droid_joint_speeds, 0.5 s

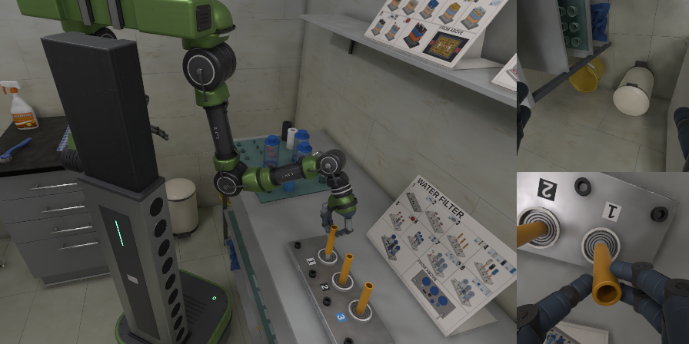R joints 84 4 116 -19 -87 -152, 89 -651 166, 2 5 -100, 45 89 5, 13, tips 0 -15 144, 12 15 146, -12 15 146. L joints 6 -32 144 -23 -109 -64, 300 255 156, 41 -17 -90, -51 78 -37, 126, tips 0 75 145, 12 -74 147, -12 -74 147. Torso joints 748. Base. Camera -696 -703 883, 77 32 -56, 40 -91 4

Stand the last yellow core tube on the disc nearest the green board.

[0.00, -0.03, -0.07, 0.00, 0.09, 0.03, 1.00, 0.000, 0.000, 0.000, 0.000, 0.000, 0.000, 0.000, 0.000, 0.000, 0.00, 0.00, 0.00, 0.00, 0.00, 0.00, 0.00, 0.000, 0.000, 0.000, 0.000, 0.000, 0.000, 0.000, 0.000, 0.000, 0.000, 0.000, 0.000, 0.000]
